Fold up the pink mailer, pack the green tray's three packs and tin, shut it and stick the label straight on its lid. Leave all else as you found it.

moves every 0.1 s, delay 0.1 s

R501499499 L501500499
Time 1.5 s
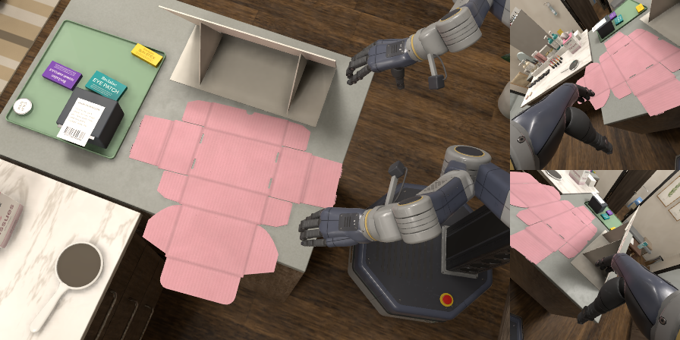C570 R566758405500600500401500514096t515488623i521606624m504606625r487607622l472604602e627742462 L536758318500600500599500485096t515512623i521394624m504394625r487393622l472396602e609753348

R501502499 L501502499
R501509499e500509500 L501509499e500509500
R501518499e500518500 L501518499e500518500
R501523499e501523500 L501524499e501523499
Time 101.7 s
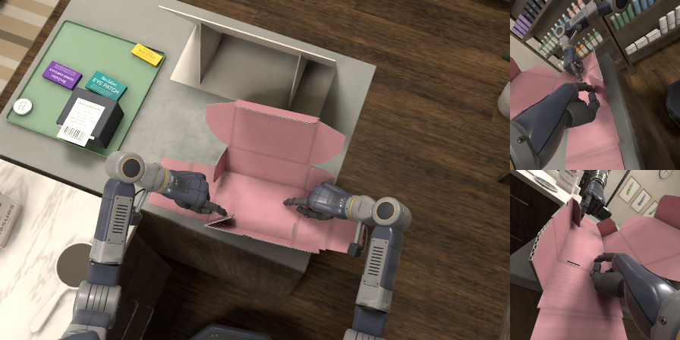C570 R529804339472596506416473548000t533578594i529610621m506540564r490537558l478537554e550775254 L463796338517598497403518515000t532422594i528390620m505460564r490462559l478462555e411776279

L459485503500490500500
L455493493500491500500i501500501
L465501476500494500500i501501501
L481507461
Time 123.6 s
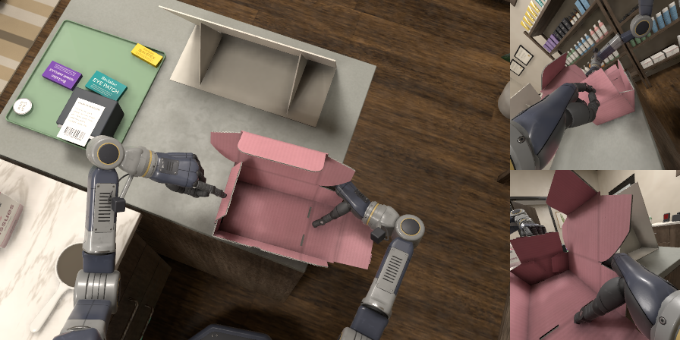C570 R530793344414552501477460589096t521486623i521605624m504607626r487607622l472605602e547776254 L463774344534594496407535509000t532422594i528390622m505460564r490462559l478462555e411772287

Lt499520519i498501501m500502514r500502507l501501502
Rt480502498 Lt493545531i496503502m500484546r499499533l502506516
Lt488579526i495500501m499456558r498472559l499490544
Rt480502498 Lt487565514i495501501m499435545r497436554l493453551
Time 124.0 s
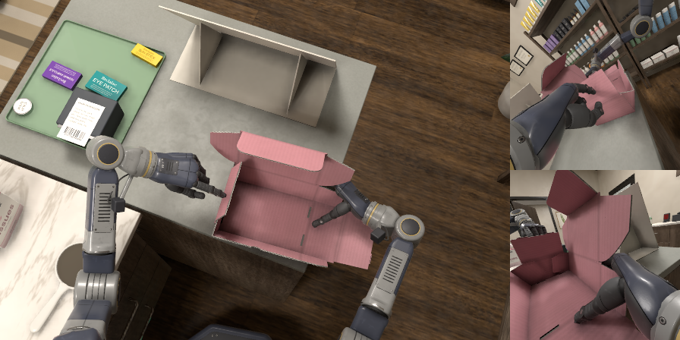C570 R530793344414552501477460589096t520487623i521606624m504607626r487607622l472605602e547776254 L463774344534594496407535509026t527462625i525393624m505449607r489463592l479468573e411772287

Rt481502498 Lt489543500i497501500m499447518r498437531l492430531
Rt482502499 Lt493522495i497502501l496447507
Rt483502499 Li498501500m500489499r500485498l499473493
Li498502501r500490498l500490495
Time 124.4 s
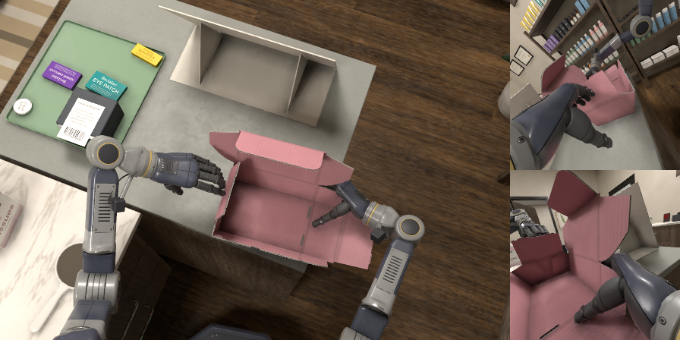C570 R530793344415552501477460589096t521487623i521606624m504607626r487607622l472605602e547776254 L463774344534594496407535509096t516509624i521395624m504396625r487400623l472402605e411772287

Rt481502498 L500500498500498499500i499500500r500493499
Rt481501498 L500501493498492497500i499500500
Rt479502498 L499502488495486495500i500498499
Rt481502499 L500503486494483494500i500496499
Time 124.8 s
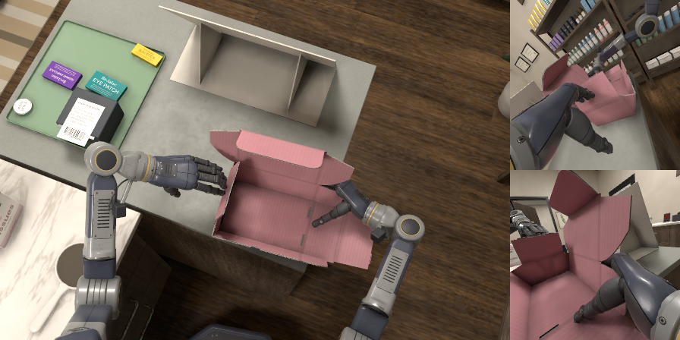C570 R530793344414552501477460589096t521487623i521606624m504607626r487607622l472605602e547776254 L463775341539592497408539497096t515512623i520398625m504394625r487393622l472396602e412775281

Rt483502499 L501503487495483494500i501495498
Rt482502499 L502502487495484494500i501494498
Rt481502498 L502502487494484494500
Rt480502498 L503501487494483494500i502498499
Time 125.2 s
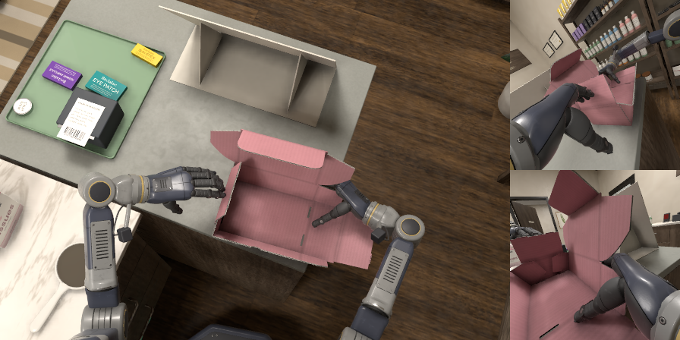C570 R530793344414552501477460589096t522488623i521606624m504607626r487607622l472605602e547776254 L464776336547588500416545471096t515512623i520393624m504393625r487393622l472396602e415782266

Rt479501498 L504501487495483494500i502498499
Rt479501498 L505502487497484494500
Rt480501498i499501500 L505502489498483494500i502501501
Rt479501498 L506502490498483495500
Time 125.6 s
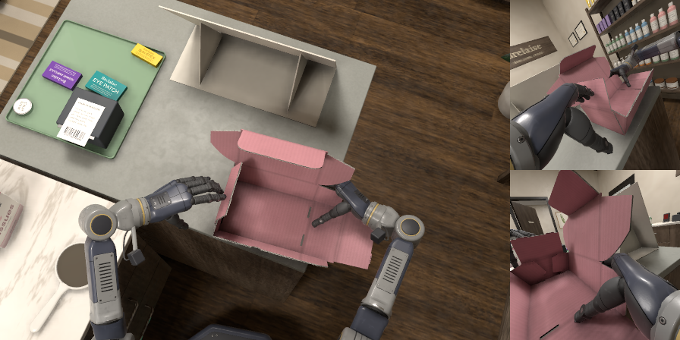C570 R530793344414552501477460589096t521488623i521606624m504607626r487607622l472605602e547776254 L466776331554583509431550447096t515512623i521392623m504393625r487393622l472396602e420786250

L506502491498483495500
Ri500499500 L507502492499483495500i501501500
L507502492499483495500
L508502493499482495500
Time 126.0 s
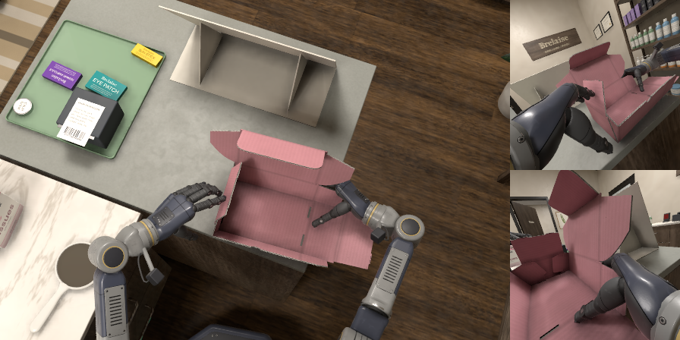C570 R530793344414552501477460589096t521488623i520603625m504607626r487607622l472605602e547776254 L468776328556580522452553430096t515512623i522396625m504393625r487393622l472396602e424785232

Rt478501498i501503499 L508502493499482495500i501497499
Ri501505498 L508502494499483496500
Rt477501497i501506498 L508501495499485496500i500495498
L505500497500491498500i500495498
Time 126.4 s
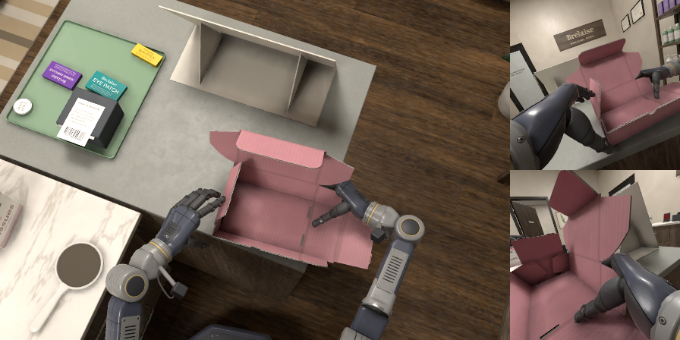C570 R530793344414552501477460589096t520488623i521604625m504607626r487607622l472605602e547776254 L472777326555576535476554420096t515512623i522396625m504393625r487393622l472396602e426781217

Rt475501496i501505498
Rt474501496 L500501501500500500500
hold
Rt475501496 Li501496498
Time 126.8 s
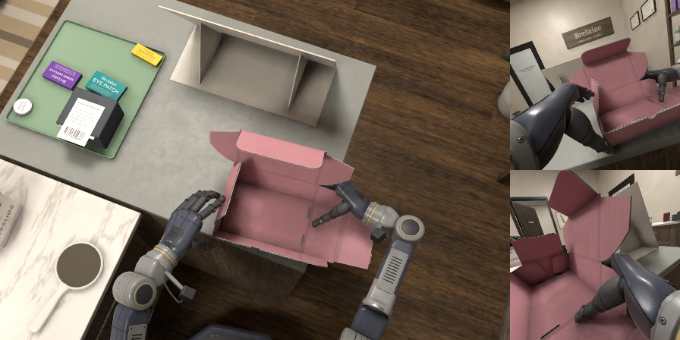C570 R530793344414551501477460589096t520488623i521605624m504607626r487607622l472605602e547776254 L472777326554576537478555419096t515512623i521395624m504393625r487393622l472396602e426781216

hold
Rt476501496
Rt476500496
Ri500504498 L499501501
Rt478500496
hold
Rt479500497i500505498 L501500500
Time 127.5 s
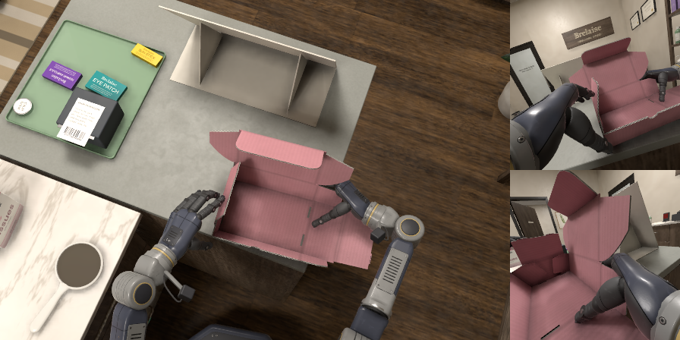C570 R530793344414552501477460589096t520487623i521605624m504607626r487607622l472605602e547776254 L472777326554576537478555419096t515512623i521395624m504393625r487393622l472396602e426781216

Rt481499497 Li500495498
Rt483499497
Rt482499498
Rt479500497i500501500
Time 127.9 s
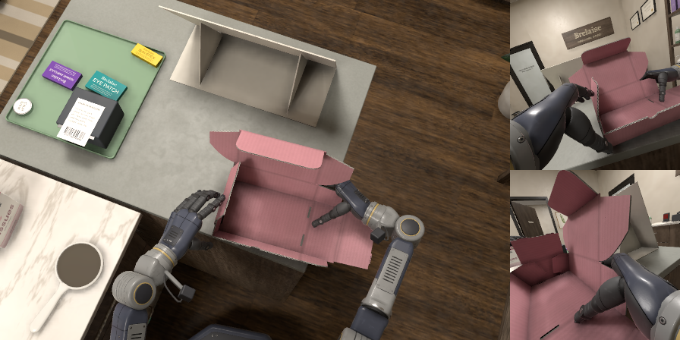C570 R530793344414552501477460589096t521487623i521607624m504607626r487607622l472605602e547776254 L472777326554576537478555419096t515512623i521393624m504393625r487393622l472396602e426781216

Ri500499500
Rt481499498 Li501498499
Rt482499498
Ri500499501 Li501499500
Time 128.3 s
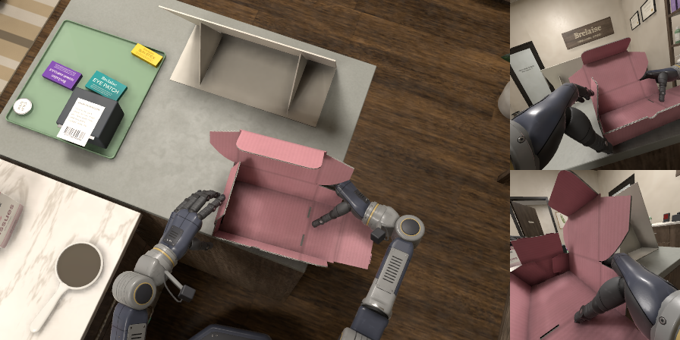C570 R530793344414552501477460589096t521488623i521606624m504607626r487607622l472605602e547776254 L472777326554576537478555419096t515512623i521393624m504393625r487393622l472396602e426781216

Rt481499498
Rt482499498i500500501
Rt480500497 Li501500500
Rt479500498
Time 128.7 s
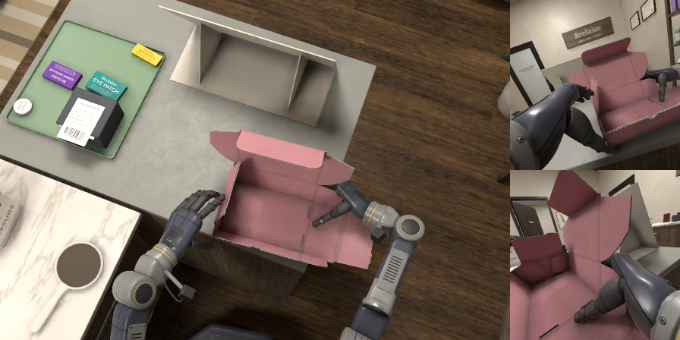C570 R530793344414552501477460589096t521487623i521606624m504607626r487607622l472605602e547776254 L472777326554576537478555419096t515512623i521392623m504393625r487393622l472396602e426781216

Rt478500497 Li501501500
Rt479500498 Li500501501
Rt478500497 Li500502501
hold
Rt478500497i501504498 Li500503501
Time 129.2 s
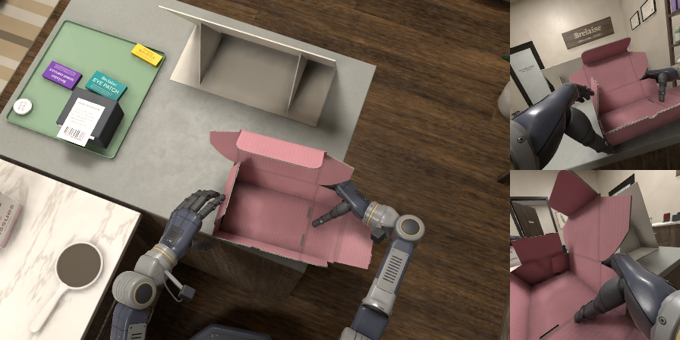C570 R530793344414552501477460589096t521488623i521605625m504607626r487607622l472605602e547776254 L472777326554576537478555419096t515512623i521393624m504393625r487393622l472396602e426781216

Ri501498501
hold
Li501502501
Li501503501
hold
Li501502500
